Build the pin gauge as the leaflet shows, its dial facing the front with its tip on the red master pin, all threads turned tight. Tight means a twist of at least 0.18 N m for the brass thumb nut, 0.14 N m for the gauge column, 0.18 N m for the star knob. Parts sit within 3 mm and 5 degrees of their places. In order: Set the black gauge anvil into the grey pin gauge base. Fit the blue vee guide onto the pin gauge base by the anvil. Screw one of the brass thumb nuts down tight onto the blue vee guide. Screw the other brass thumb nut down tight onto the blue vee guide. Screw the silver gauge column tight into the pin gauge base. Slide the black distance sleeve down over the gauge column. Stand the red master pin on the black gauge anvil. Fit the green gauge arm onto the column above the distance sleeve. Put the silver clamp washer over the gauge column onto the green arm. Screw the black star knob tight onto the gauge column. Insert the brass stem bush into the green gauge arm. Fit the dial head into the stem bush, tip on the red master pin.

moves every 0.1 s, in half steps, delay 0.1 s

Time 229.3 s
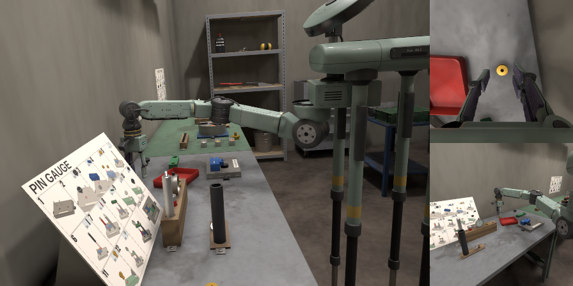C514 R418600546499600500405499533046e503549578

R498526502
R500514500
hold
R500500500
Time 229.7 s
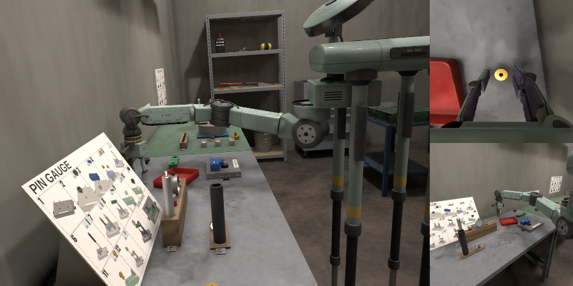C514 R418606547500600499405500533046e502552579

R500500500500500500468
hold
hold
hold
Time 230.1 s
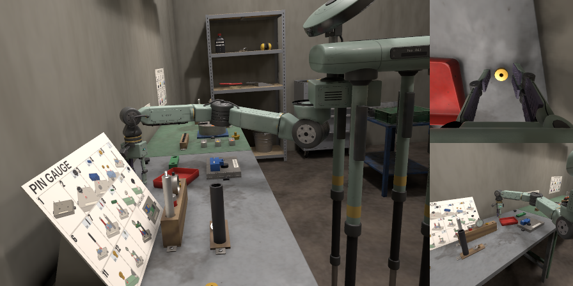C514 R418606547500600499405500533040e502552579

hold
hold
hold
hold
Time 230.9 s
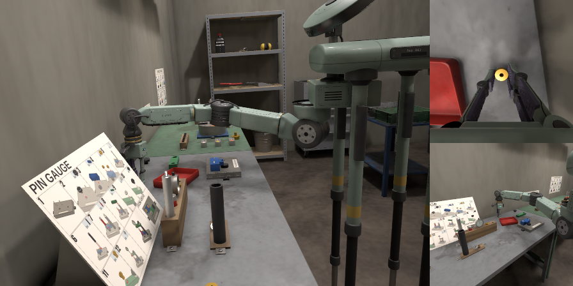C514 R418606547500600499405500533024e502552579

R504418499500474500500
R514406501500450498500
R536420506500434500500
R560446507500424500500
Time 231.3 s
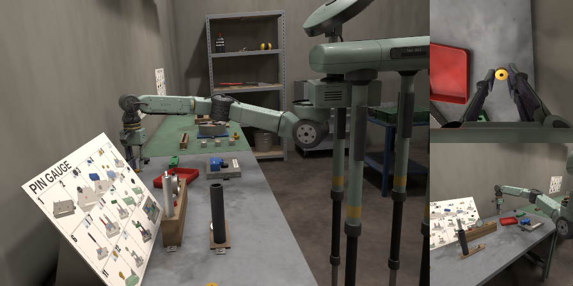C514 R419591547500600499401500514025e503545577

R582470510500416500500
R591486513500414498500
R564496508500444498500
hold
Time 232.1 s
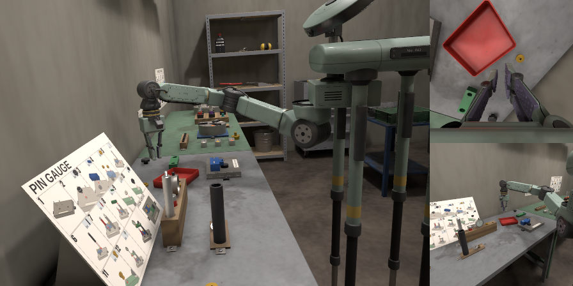C514 R437583548499600500414499449014e514541592

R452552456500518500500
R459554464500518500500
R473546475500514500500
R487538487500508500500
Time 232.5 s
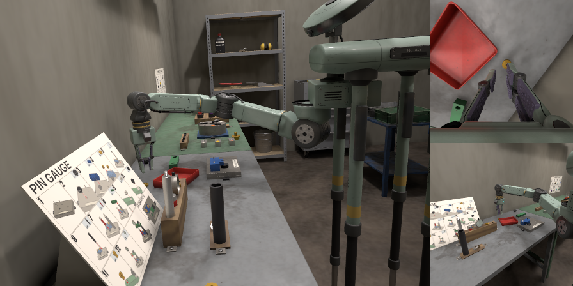C514 R428593541500600500409500459025e507546583

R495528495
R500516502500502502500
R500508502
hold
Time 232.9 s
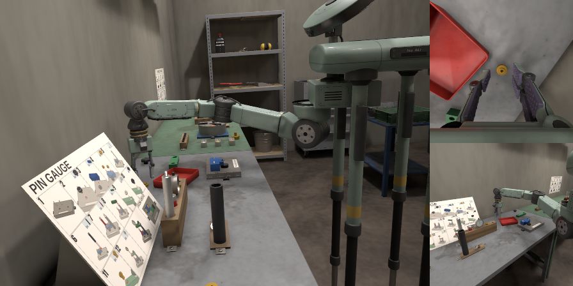C514 R426599539500600500407500463044e505549582

hold
hold
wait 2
R498516502
R496530501
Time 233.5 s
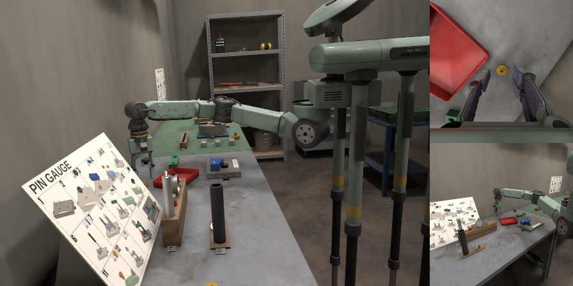C514 R426600539500600500407500463044e505549582

R498534502500500498500
R500524500
R500512500
hold
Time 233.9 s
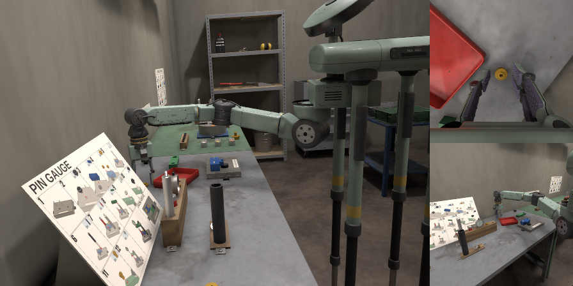C514 R426606539501600500407501463044e504552582

hold
R500500500500500500470
hold
R500502500
hold
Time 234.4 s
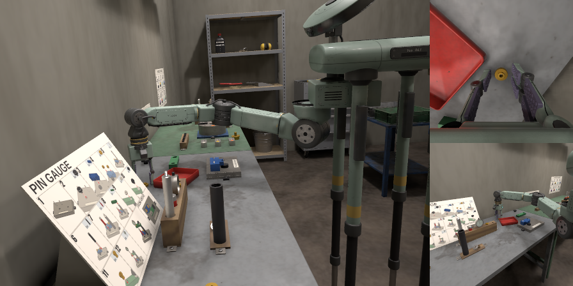C514 R426606539501600500407500463037e504552582

hold
hold
hold
hold
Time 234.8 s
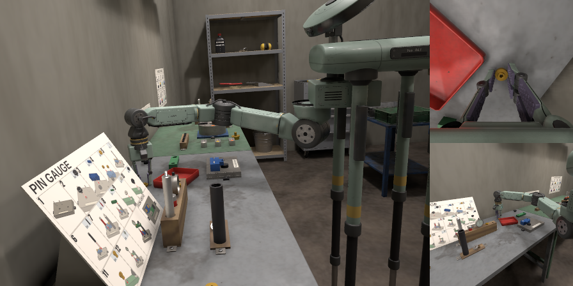C514 R426606539501600500407500463024e504552582

hold
hold
R500478500
R502456498
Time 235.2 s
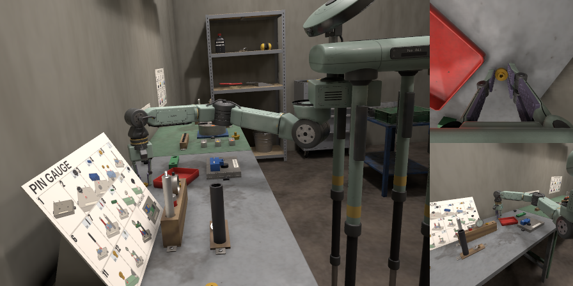C514 R426606539501600500407501463024e504552582

R513444487502504500500
R527444471502508500500
R544452451500512500500
R557462437498516500500
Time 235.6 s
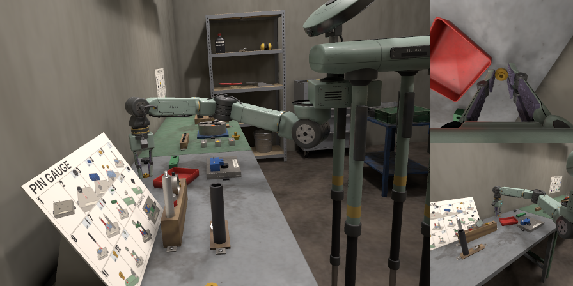C514 R430594535500600501406500467024e505547582

R566466427498520500500
R568466425500520498500
R566468425500520498500
R564468426498520500500
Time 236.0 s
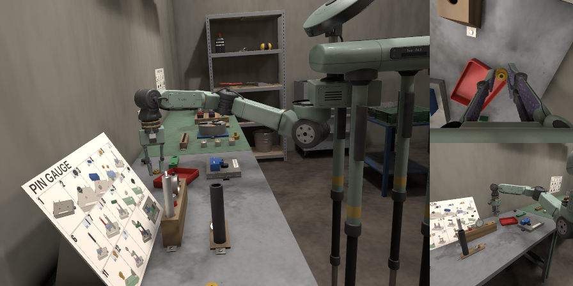C514 R443587520500600501402500480024e507541582

R566468425498520500500
R565468429498518498500
R554480441500514498500
R541494454500508500500
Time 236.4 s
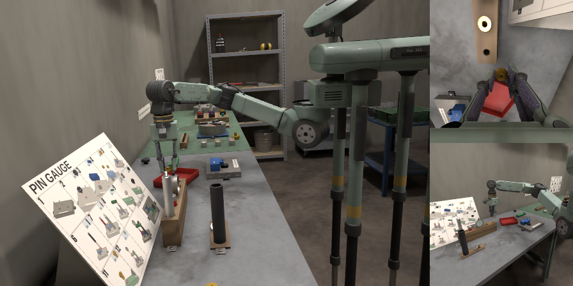C514 R457581505500600500400500494024e507535579

R525510471
R511520488
R500520498
R498512502
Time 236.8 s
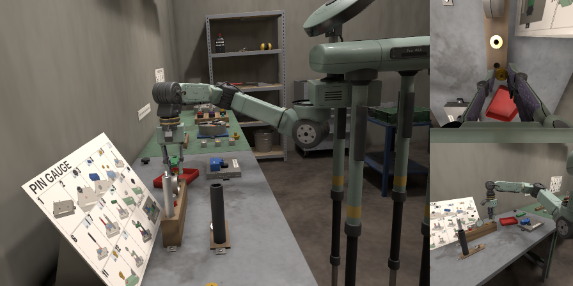C514 R462583499500600500400500496024e507534576

R500504500
hold
R500500500
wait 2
R500510502500502498500
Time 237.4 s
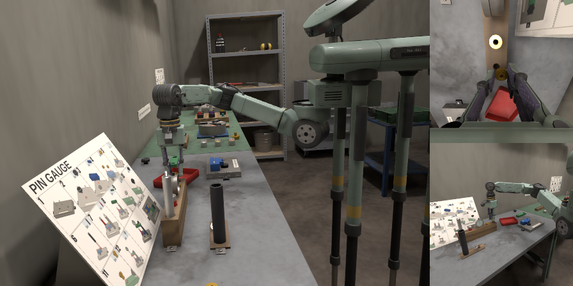C514 R461584500500600500400500496024e506535577

R499520504
R498524502498502500500
R500518500
hold
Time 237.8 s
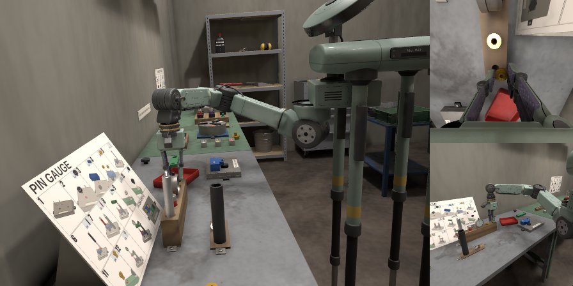C514 R461587500500600500400500498024e506537577

hold
R500506500500500498512
R500502500500500500517
R500500500
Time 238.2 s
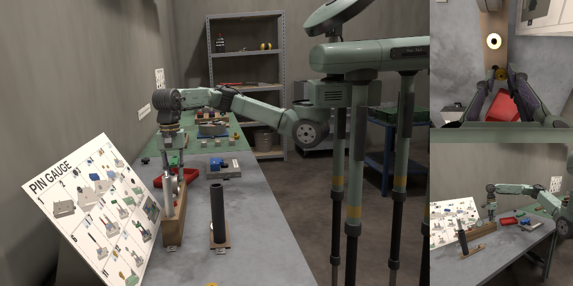C514 R461588500501600500400501498026e506537577

hold
hold
R500498502
R500492502490500500500
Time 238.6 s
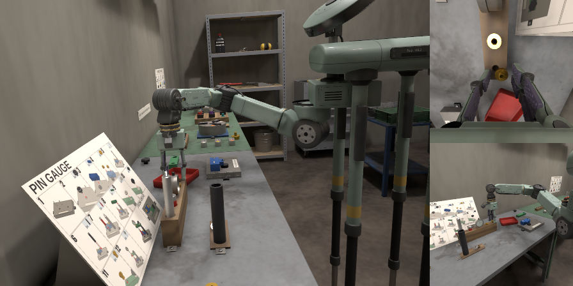C514 R461587500500600500400500498041e506537578

R500486502480500499500
R500488502474500498500
R500492502469500499500
R500498502467500499500
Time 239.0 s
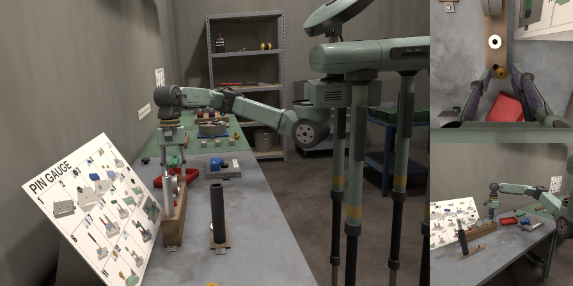C514 R461585500501599485400500498041e508540583

R501500504467500499500
R501502504466500498500
R499502504466500498500
R500502502466500498500
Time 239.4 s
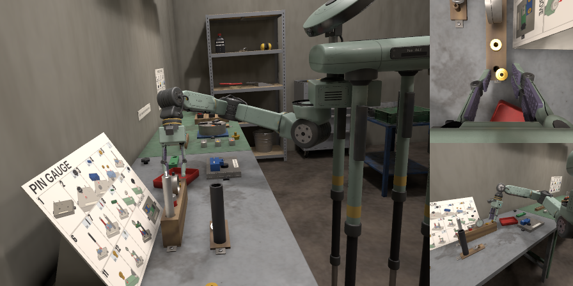C514 R461585501501592461400500498041e512550594

R500502502467500499500
R500502502467500499500
R499502504467500499500
R500500502467500499500
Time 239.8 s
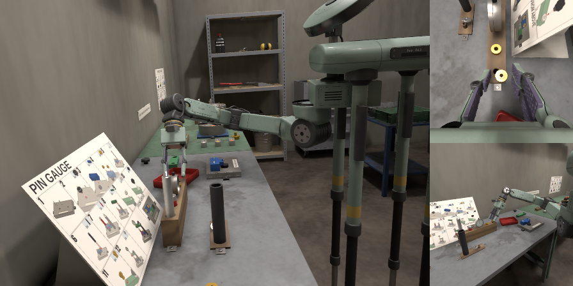C514 R461585501502580440400501497041e517564601

R500500502469500499500
R500502502476500499500
R500502502482500500500
hold
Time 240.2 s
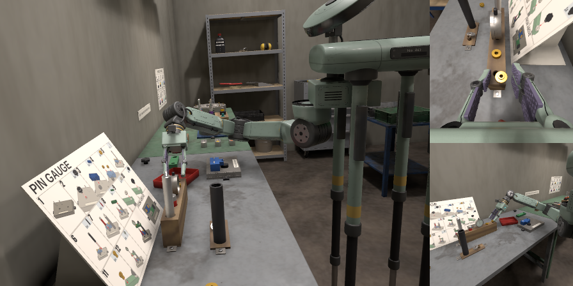C514 R461586502502566425400501497041e522577605

hold
hold
hold
hold
Re508466512
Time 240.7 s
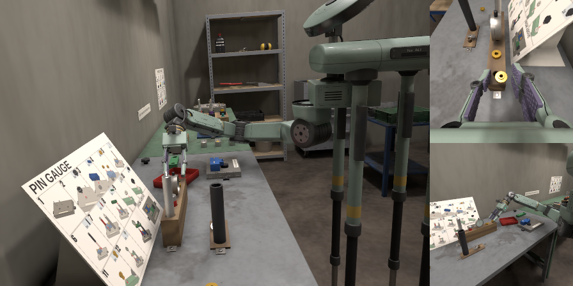C514 R461586502502564423400500497041e523579605

Re512426519
R502500500
Re521406517
Re520388511
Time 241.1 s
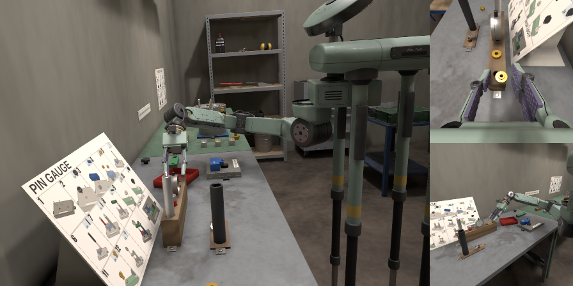C514 R461586502502564423400500497041e524570608

Re520390502
Re514412493
Re513414487
Re512420482
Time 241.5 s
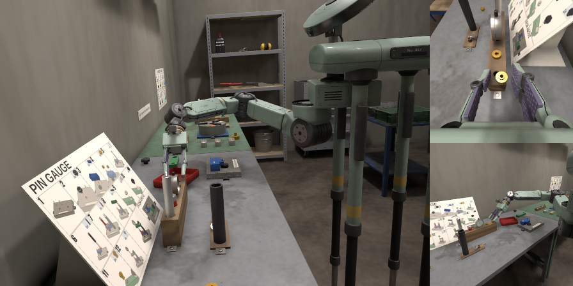C514 R461586502502564424400500497041e528548608

Re511424478
Re510426474
Re509428467
Re508434465
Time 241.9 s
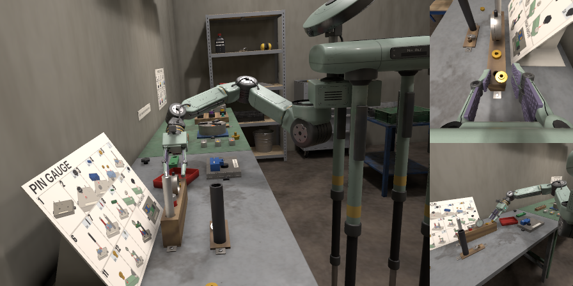C514 R461586502502564423400500497041e530532604

Re506444466
hold
hold
hold
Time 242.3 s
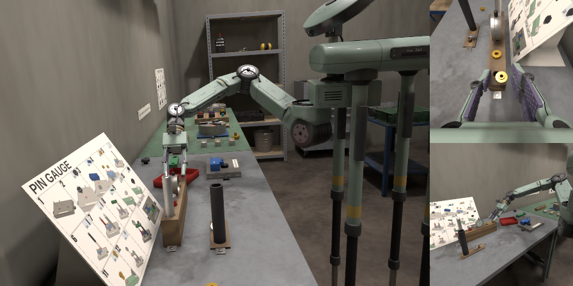C514 R461586502502564423400500498041e532521598

R500500500492500500500
R500500500484500500500
R499502504476500499500e498572545
R499502504471500500500
